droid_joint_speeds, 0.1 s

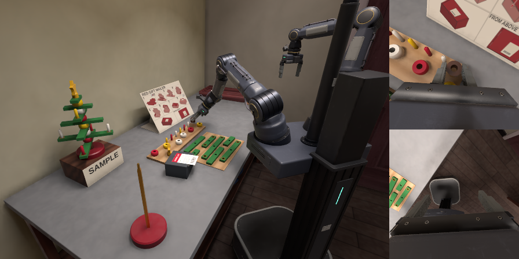R joints -10 11 9 98 -21 78 24, 407 -181 376, 0 0 -100, 0 -100 0, 110. L joints 1 66 -11 73 -78 48 -57, 625 370 70, 24 64 -73, 93 -36 0, 34. Torso joints 577. Base. Camera -653 719 656, 86 -24 -45, -28 -96 -1

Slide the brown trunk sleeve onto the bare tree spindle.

[0.00, 0.00, 0.00, -0.01, 0.00, 0.00, 0.00, 0.00, -0.01, -0.43, -0.10, 0.53, 0.22, 0.21, 0.34, 0.79, -0.001, 0.000, 0.000, 0.00]
